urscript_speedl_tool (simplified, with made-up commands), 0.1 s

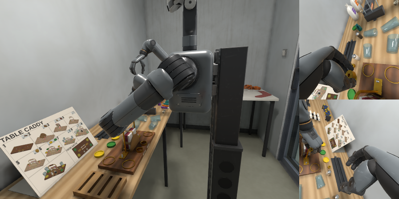R -90 105 1147, 0 100 0, -88 0 -47, 46, tips 17 15 124, 26 78 125, 6 78 125, -15 78 121. L -117 322 929, -13 99 -11, 46 -4 -89, 20, tips 16 -27 123, 25 -63 125, 6 -65 125, -14 -42 57. Base. Camera 545, -2 27 96, 100 6 0

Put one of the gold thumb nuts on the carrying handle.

right: speedl(in_tool([0.000, 0.000, 0.000, 0.00, 0.00, 0.00]), a=5)
right: rq_move(132)
right: set_thumb([0.000, 0.000, 0.000])
right: set_index([0.000, 0.000, 0.000])
right: set_middle([0.000, 0.000, 0.000])
right: set_ring([0.000, 0.000, 0.000])
left: speedl(in_tool([0.027, -0.033, 0.106, 0.10, 0.24, -0.19]), a=5)
left: rq_move(242)
left: set_thumb([0.000, 0.000, 0.000])
left: set_index([0.000, 0.000, 0.000])
left: set_middle([0.000, 0.000, 0.000])
left: set_ring([0.000, 0.000, 0.000])
set_base([0.000, 0.000, 0.00])
